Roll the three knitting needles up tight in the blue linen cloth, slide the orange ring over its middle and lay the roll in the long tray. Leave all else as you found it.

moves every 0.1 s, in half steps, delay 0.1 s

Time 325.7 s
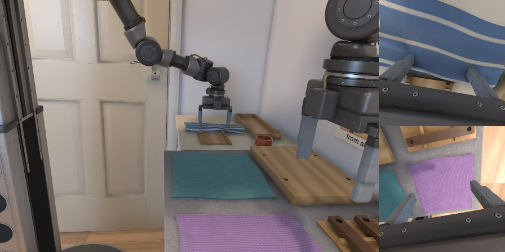C517 R552541333500600500514500401110e510447298 L531579505500600500600500506108e461504503

hold
L500500500
L500496500
L501488497
L500480491
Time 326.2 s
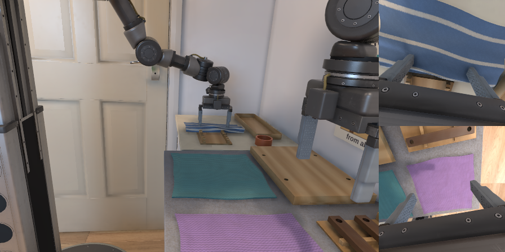C517 R552541333500600500514500401110e510447298 L531578505500600500600500506108e461504502

L501484470
L503494452
L501500462
hold
L500502500
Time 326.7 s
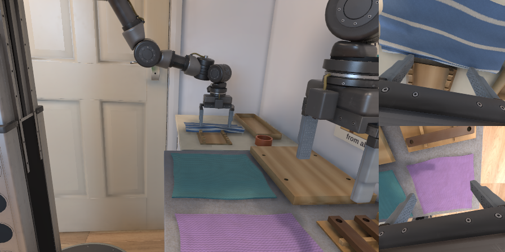C517 R552541333500600500514500401110e510447298 L532576497500600500600500506108e461505498

hold
L500502500
L499510498
L499518498
L500516500
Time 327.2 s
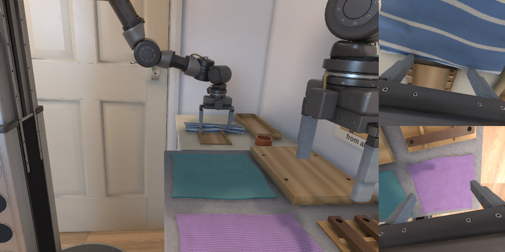C517 R552541333500600500514500401110e510447298 L531578498500600500600500506108e461505499

L501510502
L500504504
L499504507
L499504521
L498502537
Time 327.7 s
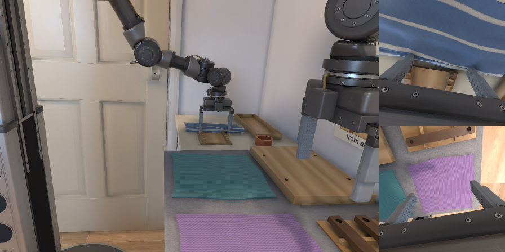C517 R552541333500600500514500401110e510447298 L531579500500600500600500506108e461504500

L496502546
L496502546
L497502530
hold
hold
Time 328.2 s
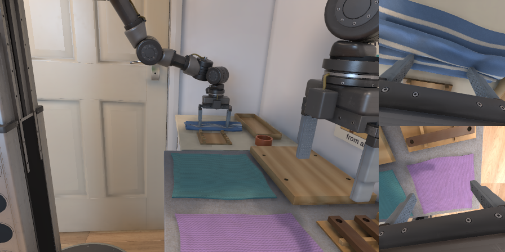C517 R552541333500600500514500401110e510447298 L531579508500600500600500506108e462503505

hold
hold
hold
L497504513
L497504526
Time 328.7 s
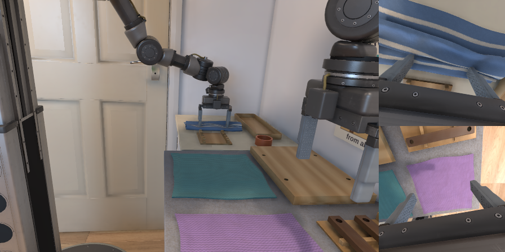C517 R552541333500600500514500401110e510447298 L531579509500600500600500506108e462503505

L497504530
L497504530
L497504530
L496504529
L497504517
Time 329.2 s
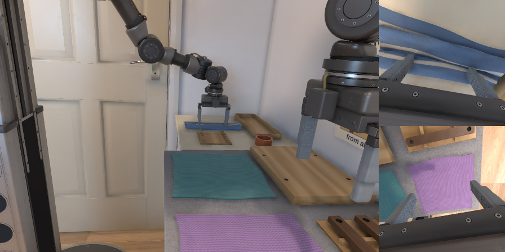C517 R552541333500600500514500401110e510447298 L531579517500600500600500506108e462501510

L499504507
hold
hold
L498502501
L499498503
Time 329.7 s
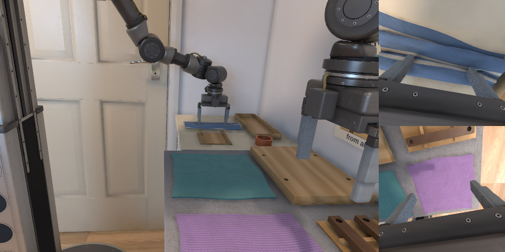C517 R552541333500600500514500401110e510447298 L530579518500600500600500506108e462501510

L500482504
L498470510
L496476533
L495492558
L497508562
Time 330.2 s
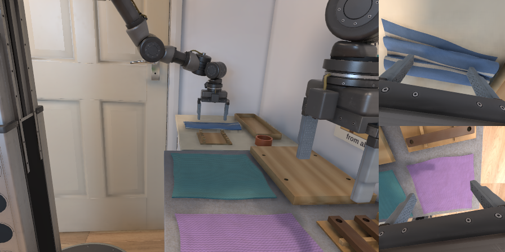C517 R552541333500600500514500401110e510447298 L530575524500600500600500506108e462500513

L497522548
L498532528
L500532509
L499522494
L502508486
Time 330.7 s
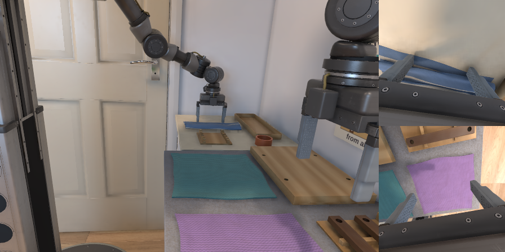C517 R552541333500600500514500401110e510447298 L530582531500600500600500506108e465496517

L500502482
L500502482
L499506489
L500508500
L497506517
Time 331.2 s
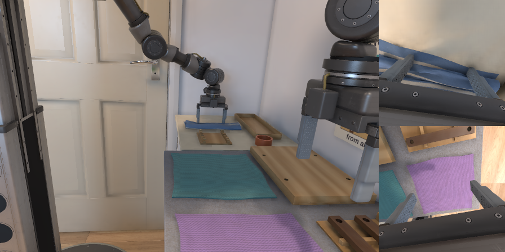C517 R552541333500600500514500401110e510447298 L530582528500600500600500506108e464497516

L497506535
L496506546
L496506546e507486519
L494506547e506486517
L494506547e510482520
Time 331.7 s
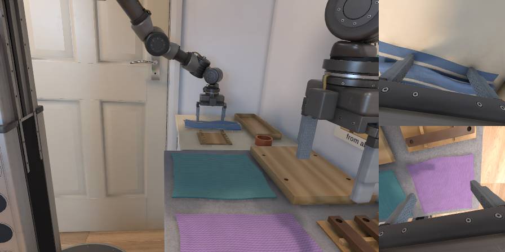C517 R552541333500600500514500401110e510447298 L529582538500600500600500506108e467493520

L496506546e514480520
L495506545
L496506529
hold
L497506504500500500500
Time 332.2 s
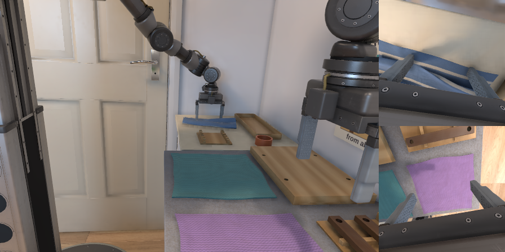C517 R552541333500600500514500401110e510447298 L529582546500600500600500506108e469489524

hold
hold
L498502501
L498494501
L500472500
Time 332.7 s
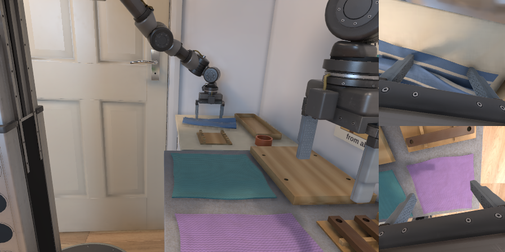C517 R552541333500600500514500401110e510447298 L529582546500600500600500506108e469490524

L502452495500502500500
L499462467500514500500
L501484439500526500500
L502502428500530500500
L507512437500526500500
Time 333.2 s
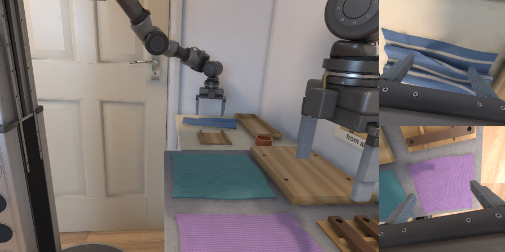C517 R552541333500600500514500401110e510447298 L529575536500600500600500491108e464495521

L503528461498516501500
L501538484
L499532498
L499518498
L502506486500494500500
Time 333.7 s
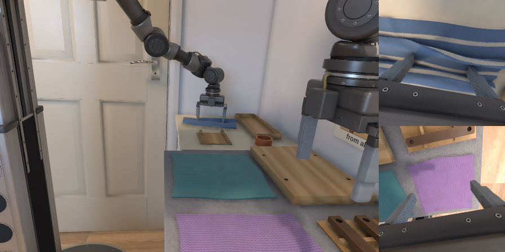C517 R552541333500600500514500401110e510447298 L530583530500600499599500484108e466495519

L503502470500490500500
L503502461500488500500
L505502460500488500500
L505502460500488500500
L504502462500488500500
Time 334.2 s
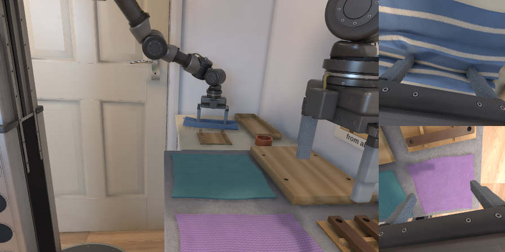C517 R552541333500600500514500401110e510447298 L531583521500600500600500494108e465498514

L504502462500488500500
L506502462500488500500
L505502460500488500500
L504502462500488500500
L503500479e495510480
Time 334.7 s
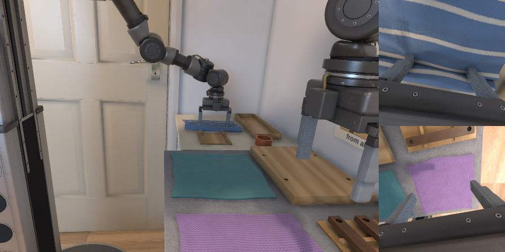C517 R552541333500600500514500401110e510447298 L532583511500600500600500505108e464501508

L501494493
L499472503
L496452511
L494460538
L492480564
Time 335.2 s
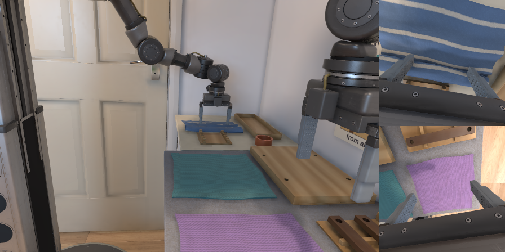C517 R552541333500600500514500401110e510447298 L531575513500600500600500506108e462503506

L490496579
L492506573
L494506547
hold
hold
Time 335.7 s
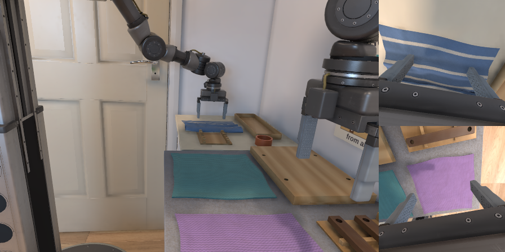C517 R552541333500600500514500401110e510447298 L530576528500600500600500506108e463499515

hold
hold
hold
L502500463
L505498424
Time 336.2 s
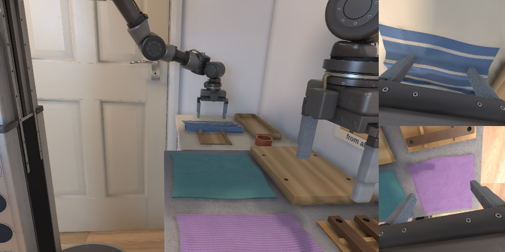C517 R552541333500600500514500401110e510447298 L530575525500600500600500506108e462500513

L506498403
L506496403
L506498408
L505502415
L503516447
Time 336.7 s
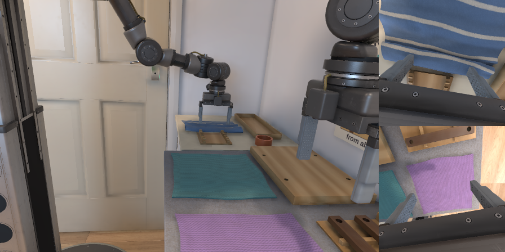C517 R552541333500600500514500401110e510447298 L531575500500600500600500506108e461505499

L500530482
L500526500
L501512502
L500504504
L498502510
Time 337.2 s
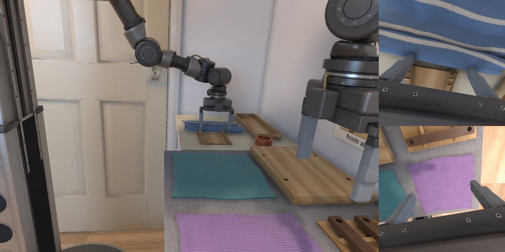C517 R552541333500600500514500401110e510447298 L532579498500600500600500506108e462504500

L498502528
L497502548
L495502558
L495504563
L495504563
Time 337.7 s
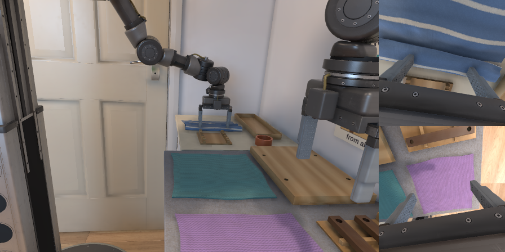C517 R552541333500600500514500401110e510447298 L531579510500600500600500506108e462502506

L494504556e499492525
L495502536
L496500515
L500486504
L499474494
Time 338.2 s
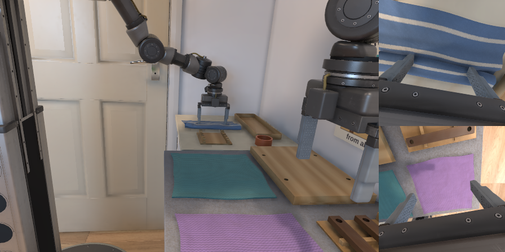C517 R552541333500600500514500401110e510447298 L530578518500600500600500506108e462501510

L503478461
L504490431
L502498445
hold
L500500500
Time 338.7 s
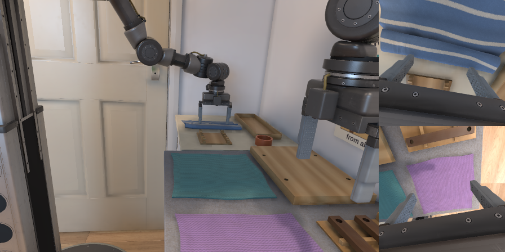C517 R552541333500600500514500401110e510447298 L531575507500600500600500506108e461504503

hold
hold
hold
L499512498
L501524497
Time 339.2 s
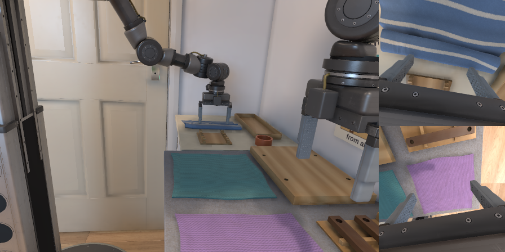C517 R552541333500600500514500401110e510447298 L531576507500600500600500506108e461504504

L500524500
L501512502
L499504503
L496502506
L497502526
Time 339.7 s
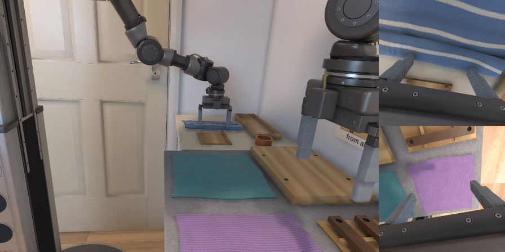C517 R552541333500600500514500401110e510447298 L531579508500600500600500506108e462503505

L497502548
L496502560
L494502561
L495502558
L496502555
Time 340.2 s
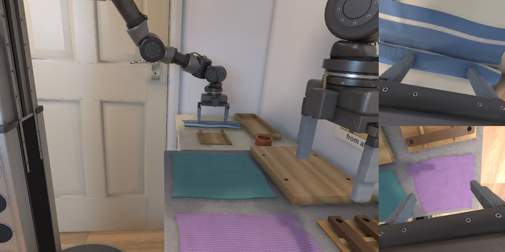C517 R552541333500600500514500401110e510447298 L530579524500600500600500506108e463500513

L496502538
L499500516
L499486503
L499474494
L503478461
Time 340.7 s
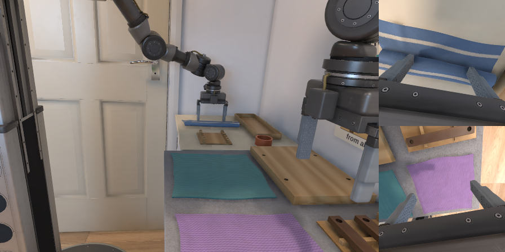C517 R552541333500600500514500401110e510447298 L530577527500600500600500506108e463499515

L504490431
L504498445
L501500479
hold
L501500502
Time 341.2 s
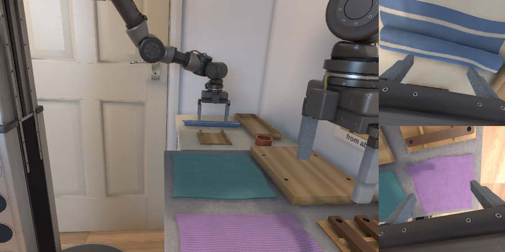C517 R552541333500600500514500401110e510447298 L530575517500600500600500506108e462501510

hold
hold
L499512503
L498524505
L498522505
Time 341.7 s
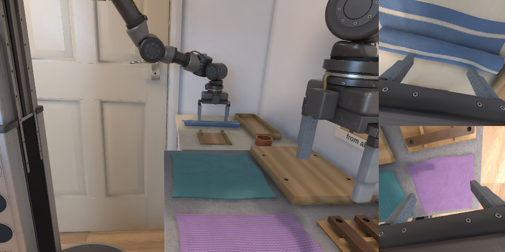C517 R552541333500600500514500401110e510447298 L530578517500600500600500506108e463501511

L499512503
L499506503
L499502507
L498502523
L496502542
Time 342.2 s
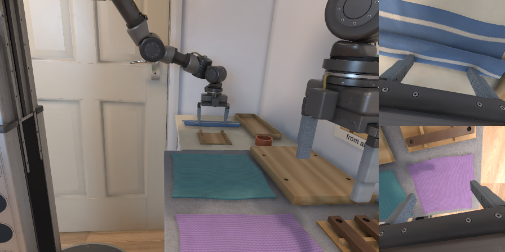C517 R552541333500600500514500401110e510447298 L530579520500600500600500506108e463500512

L497502553
L495502554
L496502551e503486521
L494502547
L497502530
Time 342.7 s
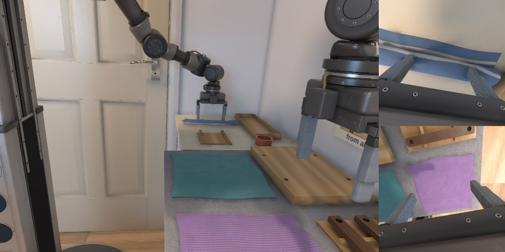C517 R552541333500600500514500401110e510447298 L529579533500600500600500506108e464496519

L499500516
L500486504
L499474494
L503478461
L504490436
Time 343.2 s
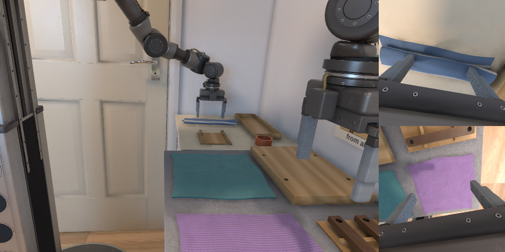C517 R552541333500600500514500401110e510447298 L530575532500600500600500506108e463497518

L502498450
hold
L502500499
hold
hold
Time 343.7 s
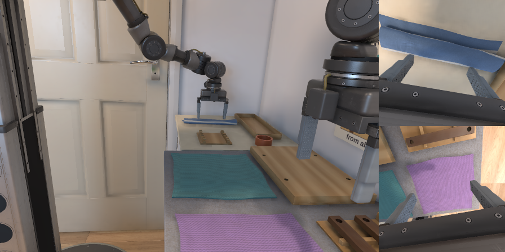C517 R552541333500600500514500401110e510447298 L530575526500600500600500506108e463499515

hold
L499514503
L499526507
L500522509
L501512506
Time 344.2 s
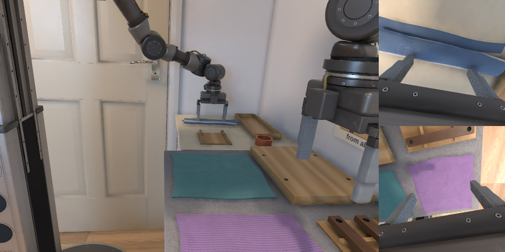C517 R552541333500600500514500401110e510447298 L530579527500600500600500506108e464498516

L498504505
L497502508
L497502521
L497502535
L496502542
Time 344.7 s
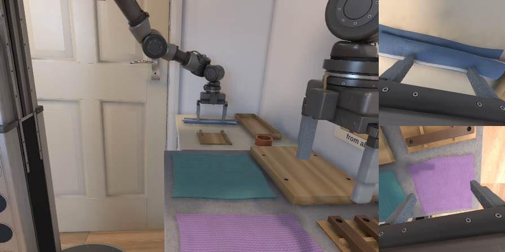C517 R552541333500600500514500401110e510447298 L530579531500600500600500506108e464496518

L496502542
L495502545
L496504542
L498502528
L499500512
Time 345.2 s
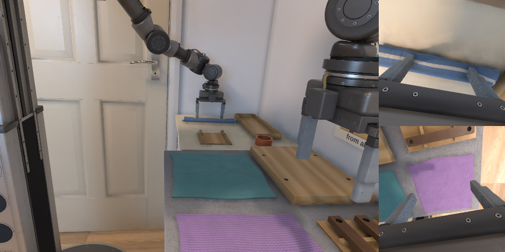C517 R552541333500600500514500401110e510447298 L529579542500600500600500506108e466492523

L499488503
L499476494
L501478466
L503490443
L504498454
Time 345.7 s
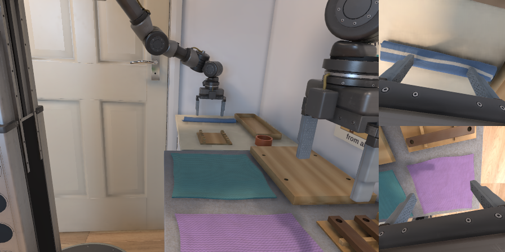C517 R552541333500600500514500401110e510447298 L529575536500600500600500506108e464495521

hold
hold
hold
hold
hold
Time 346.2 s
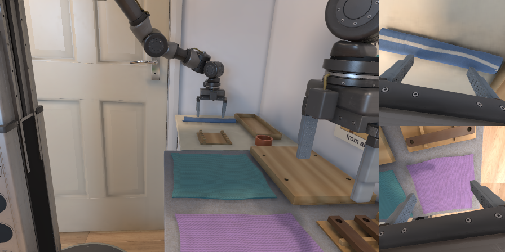C517 R552541333500600500514500401110e510447298 L529575534500600500600500506108e464495520

L499512503
L498524505
L500522504
L502512504
L499504503
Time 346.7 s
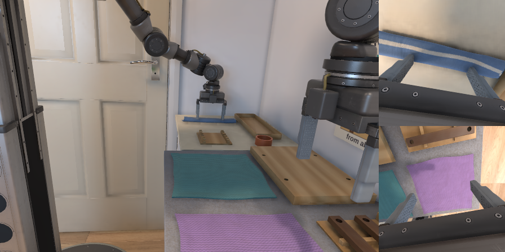C517 R552541333500600500514500401110e510447298 L530579534500600500600500506108e465494520

L497502508
L497502526
L497502544
L495502554
L496502551e509484518
